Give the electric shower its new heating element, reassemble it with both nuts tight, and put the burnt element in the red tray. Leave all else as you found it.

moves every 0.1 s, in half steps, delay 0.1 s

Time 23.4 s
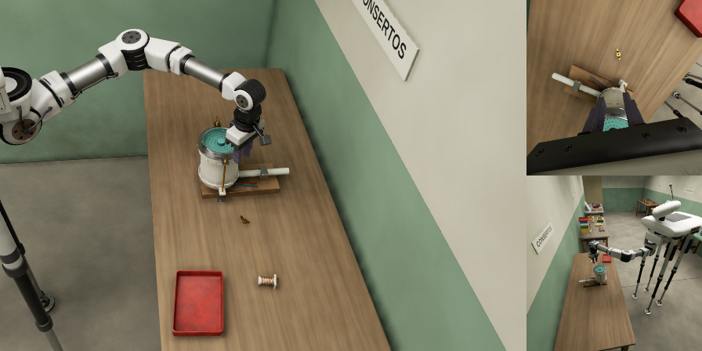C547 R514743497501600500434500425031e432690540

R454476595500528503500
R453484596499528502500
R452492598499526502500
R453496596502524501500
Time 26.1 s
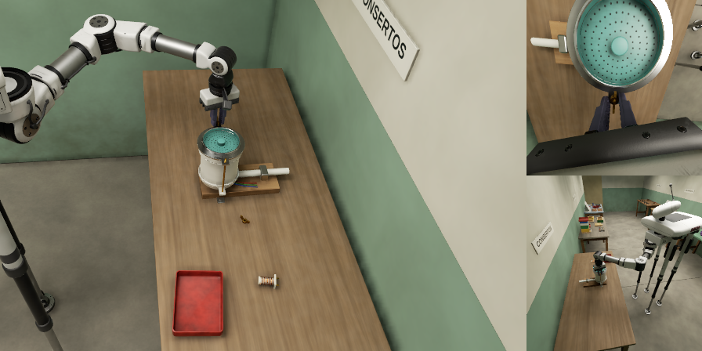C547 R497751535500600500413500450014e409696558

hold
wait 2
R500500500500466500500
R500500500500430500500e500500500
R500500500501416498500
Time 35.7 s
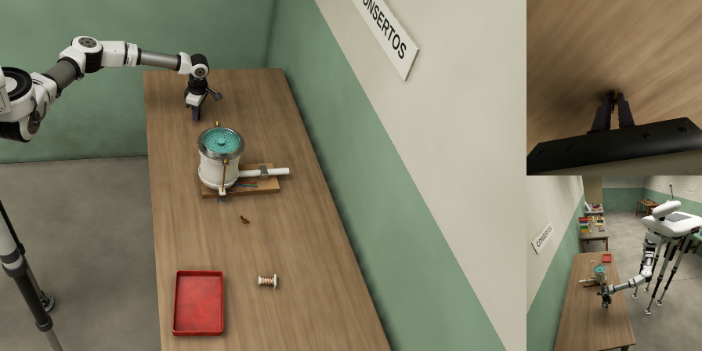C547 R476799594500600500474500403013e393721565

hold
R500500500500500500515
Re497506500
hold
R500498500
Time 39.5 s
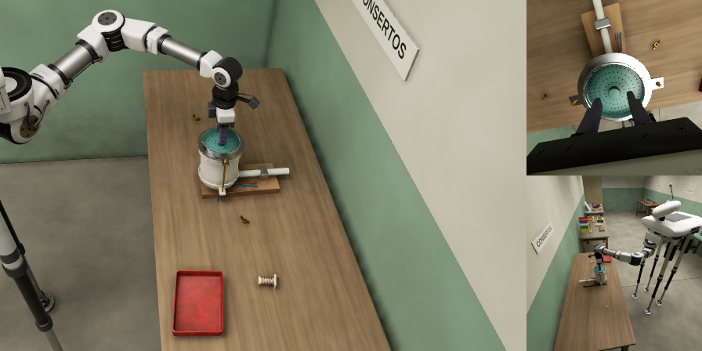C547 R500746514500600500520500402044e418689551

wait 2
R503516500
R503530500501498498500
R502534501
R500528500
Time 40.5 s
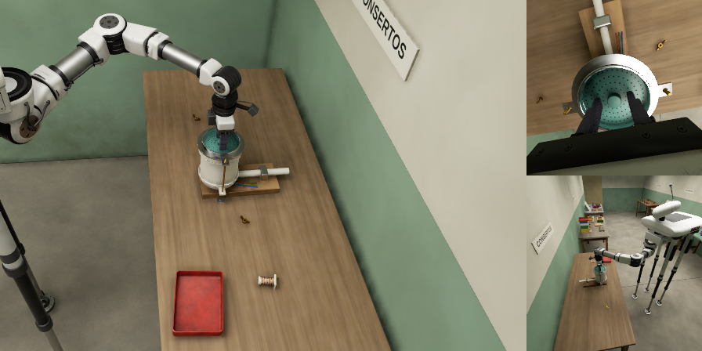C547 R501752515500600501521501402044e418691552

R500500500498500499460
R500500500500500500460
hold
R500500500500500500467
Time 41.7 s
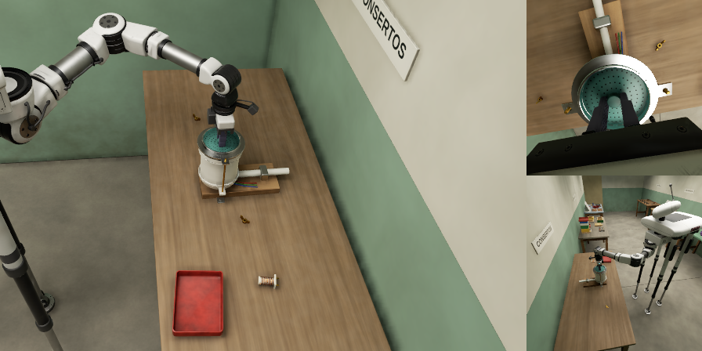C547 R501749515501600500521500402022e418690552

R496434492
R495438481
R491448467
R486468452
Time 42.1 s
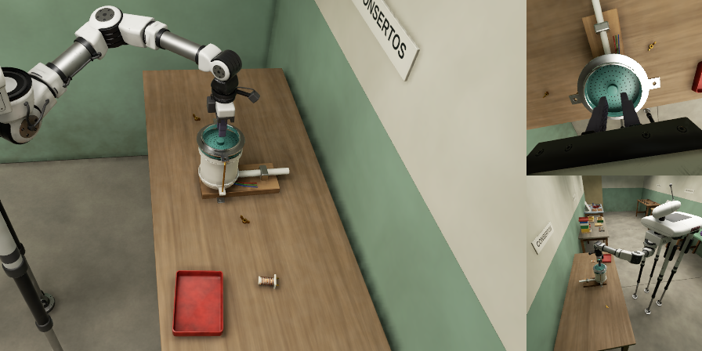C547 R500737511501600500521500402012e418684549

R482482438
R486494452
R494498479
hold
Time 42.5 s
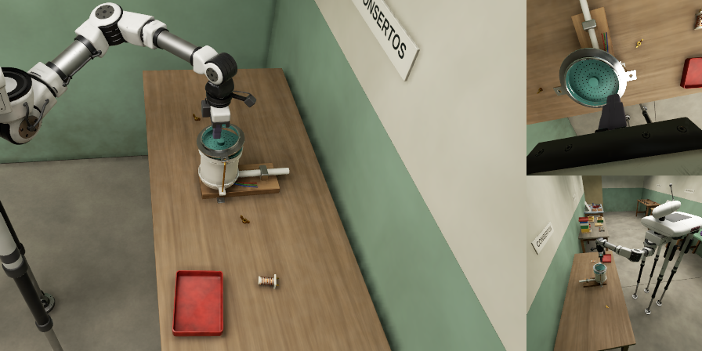C547 R497734501501600500521500402000e419681548

hold
R505506522496500502540
R512514544495500503540
R514524551493500505540
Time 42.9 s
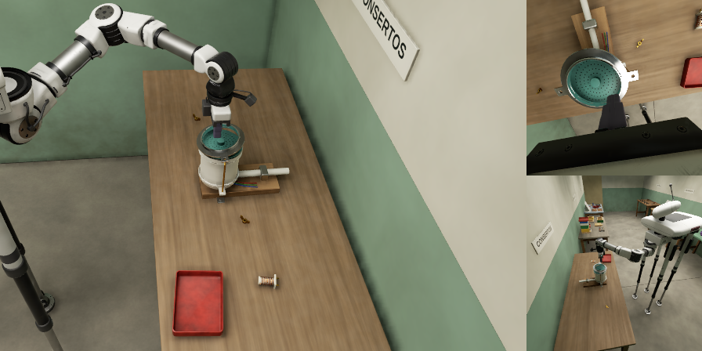C547 R498735505500600499521499402000e419682548

R512532542491500505540
R507538526493500505528
R502540510
R500526500
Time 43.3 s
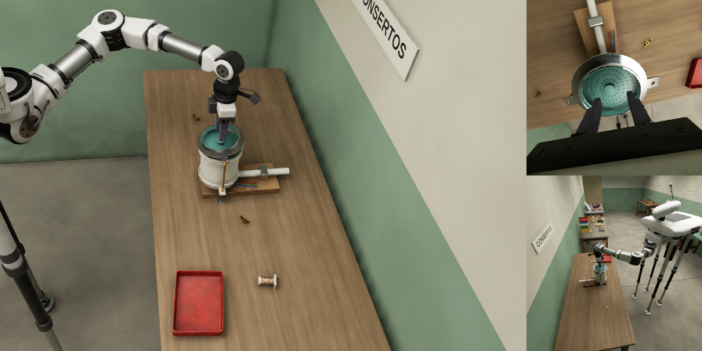C547 R500742512496600494521494402044e418688551

hold
R500500500498500499500
hold
hold
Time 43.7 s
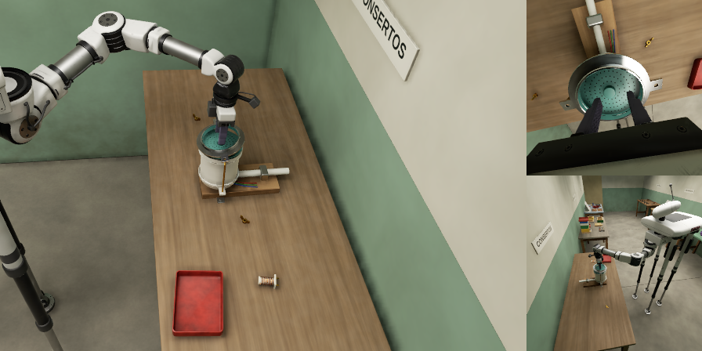C547 R500744512497600493521494402044e418689551

hold
hold
R502514507
R504528514
R504534511
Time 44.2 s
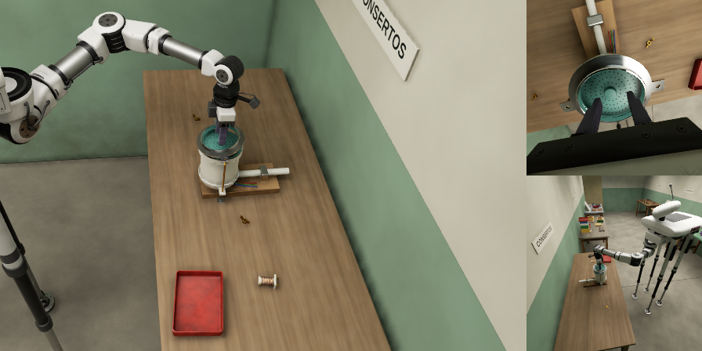C547 R500746513497600493521494402044e418690551

R502530504
R500518500
hold
R500500500
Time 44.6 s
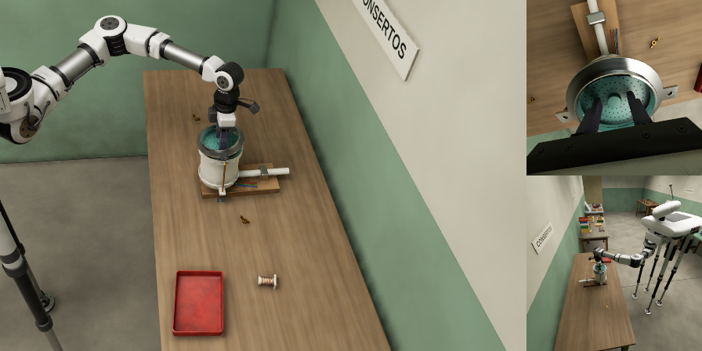C547 R500751514497600493521494402044e418693552

R500500500500500500460
R500500500500500500460
R500500500500500500460
R500500500500500500464
hold
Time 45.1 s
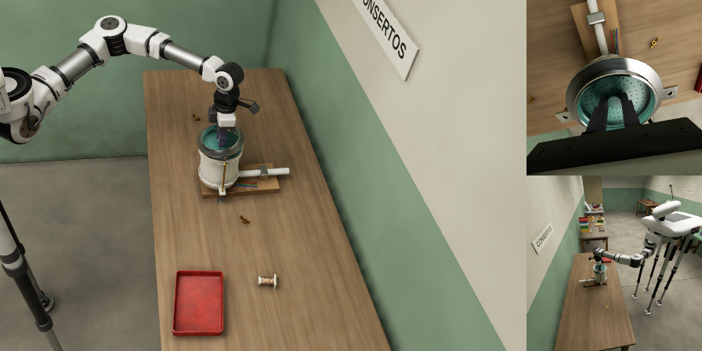C547 R500751514497600493521494402023e418693552

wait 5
R500496500501500498500
R498494499504500498500
R500490497507500498500
R500490497508500496500
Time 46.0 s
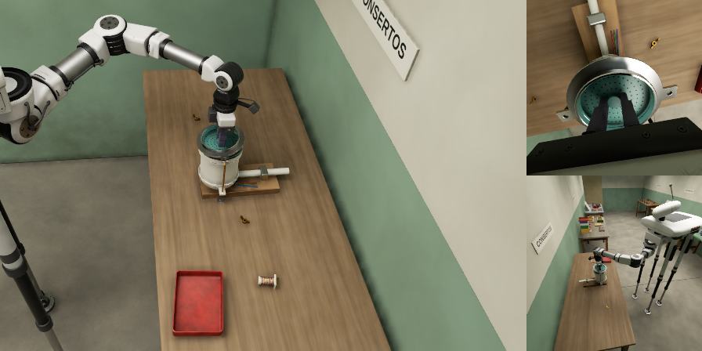C547 R500751514498600495521496402022e418692552

R500490497508500496500
R498490499
R498490499503500500500
R500490500
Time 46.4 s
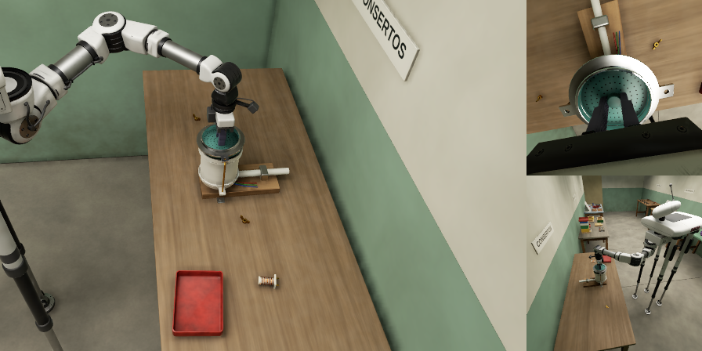C547 R500749513500600500521500402022e418690551

R500488500
R500488500
R500486500
R500486500
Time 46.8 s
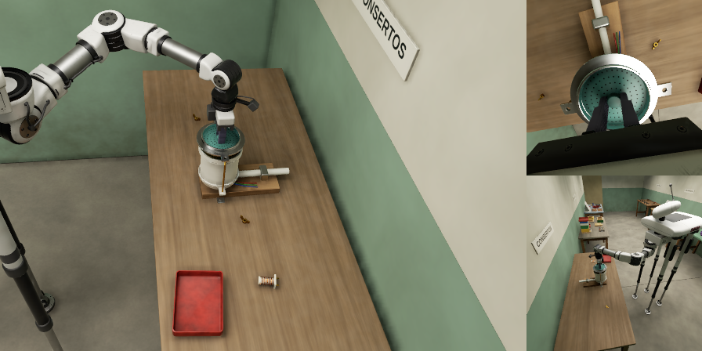C547 R500747513500600500521500402022e418688551

R500490500
hold
hold
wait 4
R498486493
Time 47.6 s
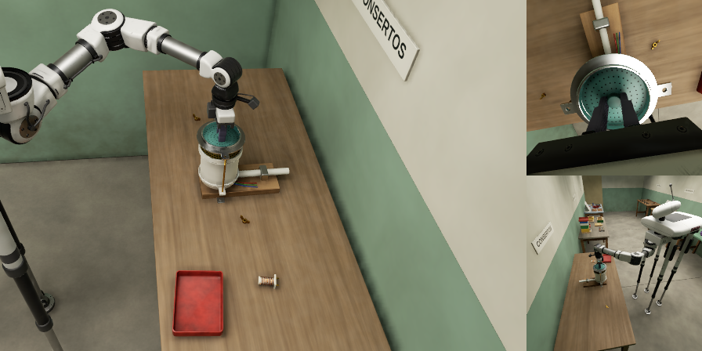C547 R500745513500600500521500402022e418688551

R494474485
R490470468
R486472452
R481478432
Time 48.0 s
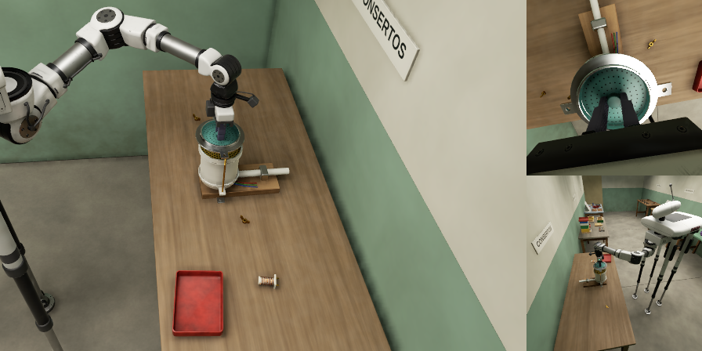C547 R499741510500600500521500402022e418685550

R477482421
R474486413
R474490410
R476500417
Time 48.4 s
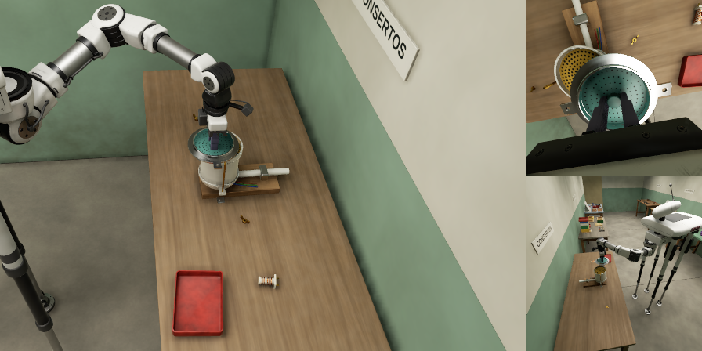C547 R494737491500600500521500402022e422680545

R478510424
R478524432
R482538438
R485556446
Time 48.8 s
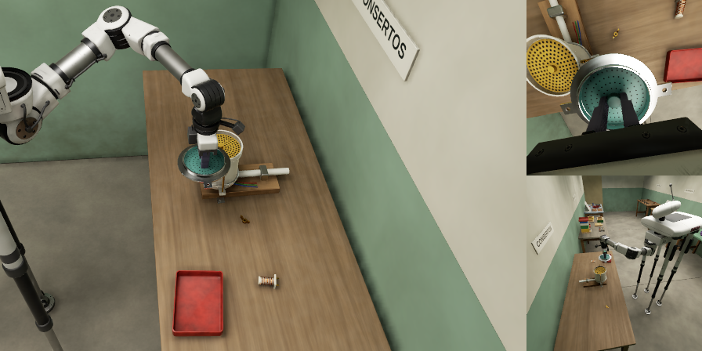C547 R489739477499600500521500402022e426680541

R487568453
R488578461498500499500
R489584470
R491588477
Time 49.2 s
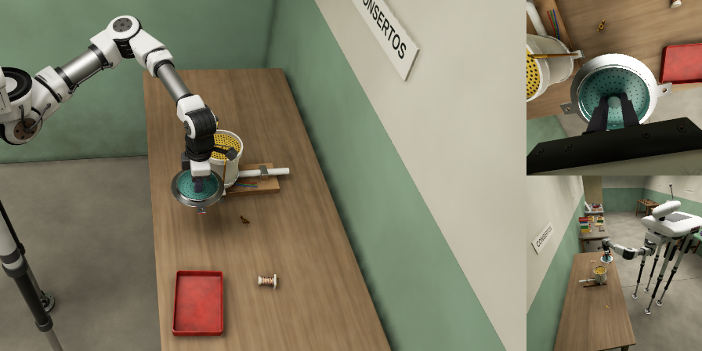C547 R487754467500600500521500402022e432685538

R494590482500502500500e522552495
R496592486e521552494
R496592489
R498588493
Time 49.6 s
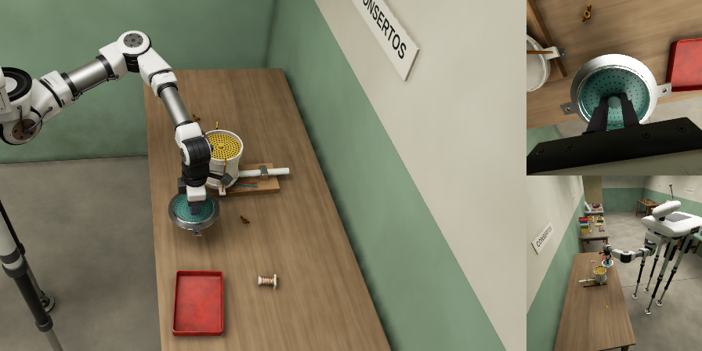C547 R485776462500600500521500402022e438698536

R498584496
R498574499
R500560500
R500542500
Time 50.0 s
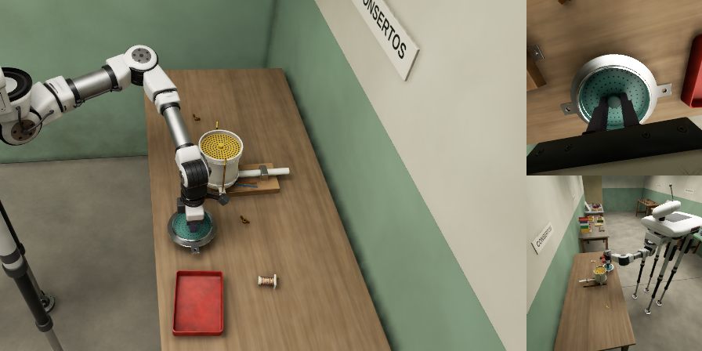C547 R485792461500600500521500402022e440705535

R498526499
R500510500
hold
hold
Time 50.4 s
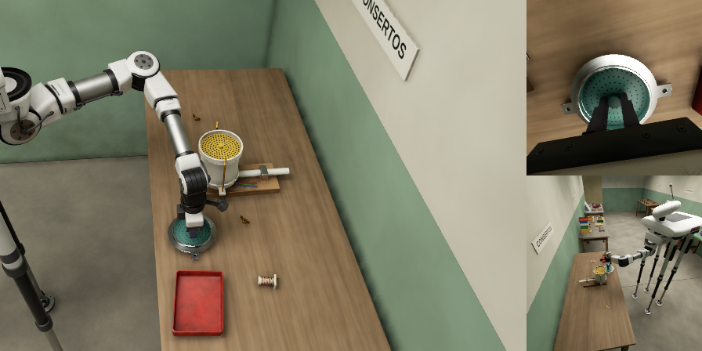C547 R485797461500600500521500402022e441708534

R500504500500500500522
R500500500
hold
hold
hold
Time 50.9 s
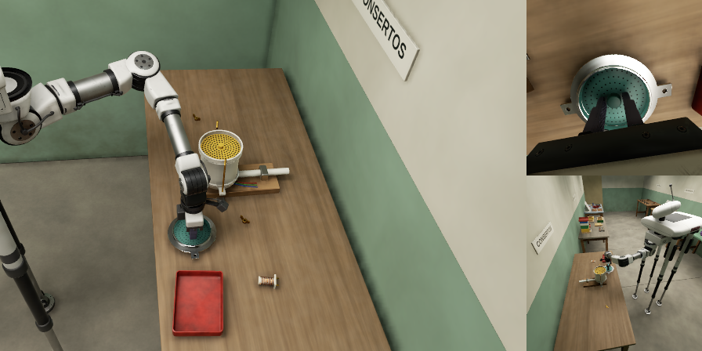C547 R485798461500600500521500402036e441708534

hold
hold
hold
R499476502
R499450502500502500476
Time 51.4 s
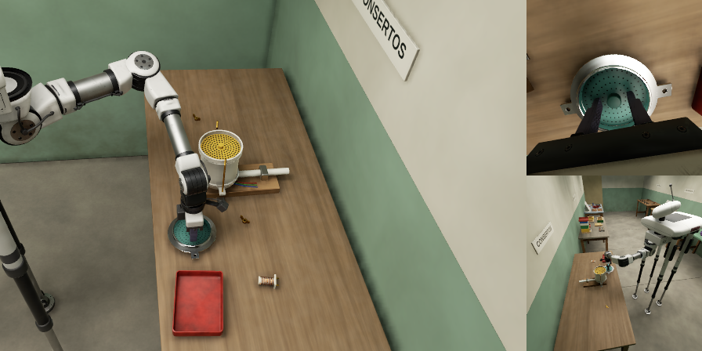C547 R485796461500600500521500402044e441707534

R500424506500516500500
R501412511500530500500
R500412521500542500500
R498420527502550501500
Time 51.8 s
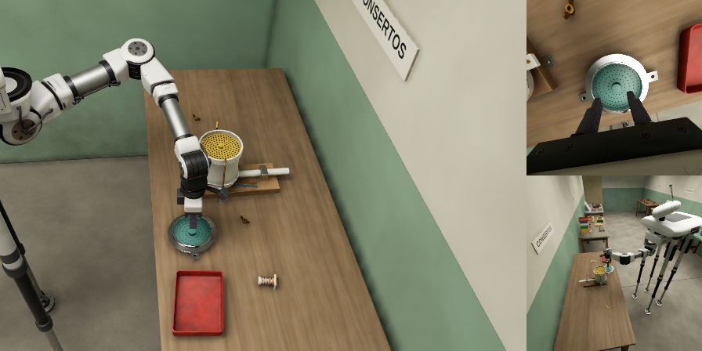C547 R485781463501600500506500400039e438699536

R500428534500552503500
R501434540499552502500
R500438547500554500500
R499440554502554501500
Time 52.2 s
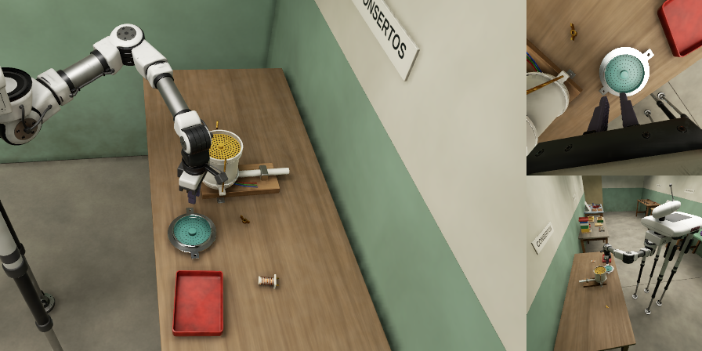C547 R485765471500600500467500405020e431692541

R501444558502554501500
R500450562499554502500
R500454565499554502500
R499458567502554501500
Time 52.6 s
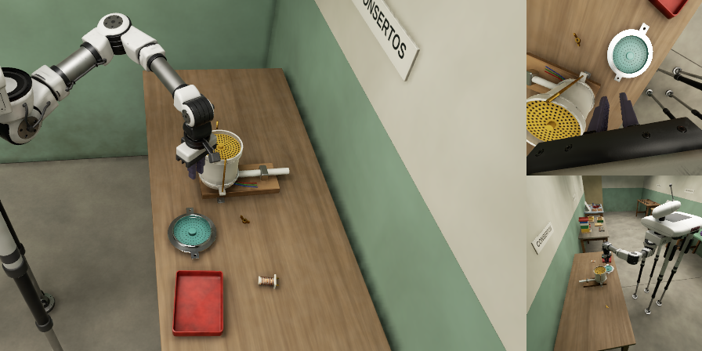C547 R485753484500600499433500426020e423688548

R500460568502554501500
R501462571500554500500
R501468574500552500500
R499478572500548500500
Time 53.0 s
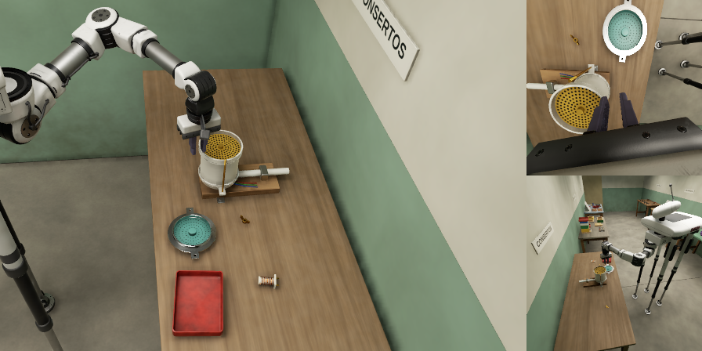C547 R485745499500600500410500457020e414688553

R500500562502536501500
R500522547502522501500
R499536526
R501536508500502500500
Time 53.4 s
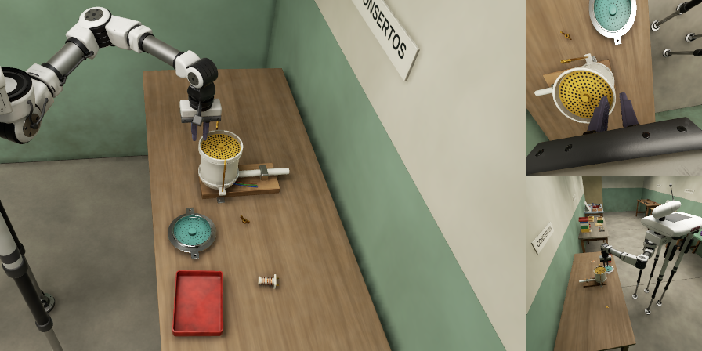C547 R485746511500600500402500479020e408691557

R500524500
hold
hold
hold
hold
